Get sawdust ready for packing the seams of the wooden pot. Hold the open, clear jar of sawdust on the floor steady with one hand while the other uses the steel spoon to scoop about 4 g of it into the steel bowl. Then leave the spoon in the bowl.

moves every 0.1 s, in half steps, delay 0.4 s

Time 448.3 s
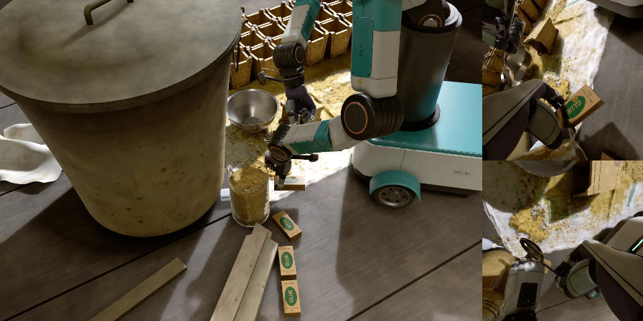C546 R527758519491549413541581542000t515541621i524554621m506555622r492529564l483531556e552681616 L514787499487595473496472404036t515481622i524429623m506429622r492472565l484469557e559678446

R503580518527498506500e535518427 L465504513494504500500
R503560512518500503500e524510438 L482502505498502500500
R505540508512502503500e513504459 L496500502
R502520504e504502478
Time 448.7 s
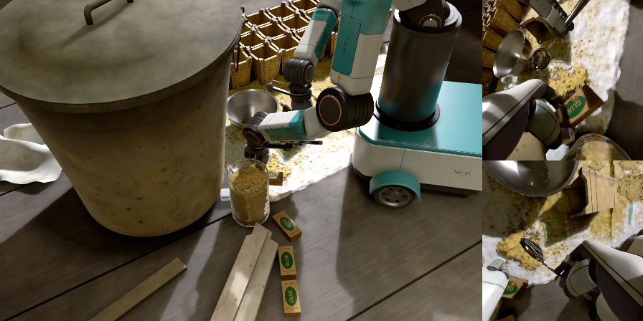C546 R530774527487566426533573559000t515541621i524554621m506555622r492529564l483531556e566688608 L500790506485592464491462408036t515481622i524429623m506429622r492472565l484469557e548684460

R500506500504500502500e499502492
R500500500502500500500
R500498500
hold
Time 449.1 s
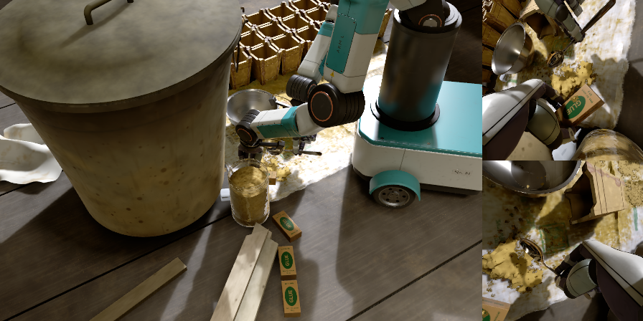C546 R530789530485576436530565570000t515541621i524554621m506555622r492529564l483531556e571690595 L495790508484591461489459409036t515481622i524429623m506429622r492472565l484469557e544685464

R500512502496504502500 L492506503502494500500
R500526502492510505500 L484516507504488500500
R500532502490508505500 L486522507506490500500
R498528498490504505500 L494526502504494500500
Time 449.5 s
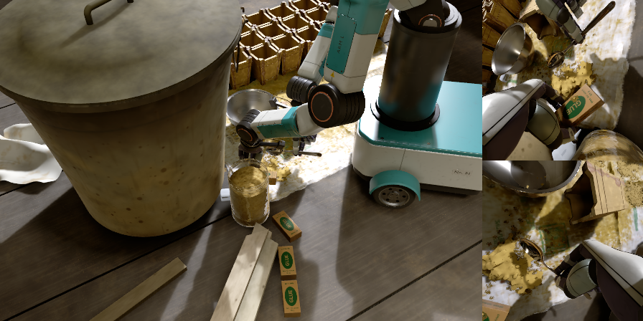C546 R530789530485576437530564571000t515541621i524554621m506555622r492529564l483531556e571690594 L495790508484591461489459409036t515481622i524429623m506429622r492472565l484469557e544685464

R493518490494490504500 L497520510504498500500
R487506483498476502500 L499508518508500499500
R480500479500468500500 L504502522512500501500
R478498479500464500500 L504500524512500501500
